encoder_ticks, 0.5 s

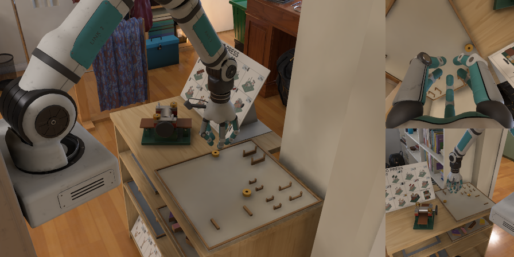R joints -3 41 104 1 34 16, 584 28 124, 0 1 -100, 97 -25 0, 34, tips 0 -25 146, 24 -8 147, 15 20 146, -14 20 146, -24 -8 147. Torso joints 742. Base. Camera -127 -704 842, 53 64 -55, 77 -64 -1
2016,2518,3235,2057,2438,2235,34,0,-25,146,24,-8,147,15,20,146,-14,20,146,-24,-8,147,742,0,0,2048

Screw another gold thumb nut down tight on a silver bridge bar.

2144,2528,3251,2048,2410,1553,34,0,-25,146,24,-7,147,15,20,146,-14,21,147,-24,-7,147,742,0,0,2048
